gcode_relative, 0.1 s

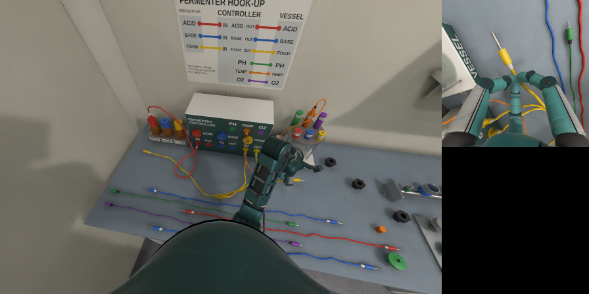R 417 -260 92, -6 -16 -98, -51 85 -11, 0, tips 0 -6 151, 11 6 152, -6 3 152. Base. Camera 105 -1 695, 61 -1 -79, -1 -100 0

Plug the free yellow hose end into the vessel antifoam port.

G91 G1 X-0.3 Y-21.6 Z-3.1 A0.6 B0.0 C-1.9 S18.3
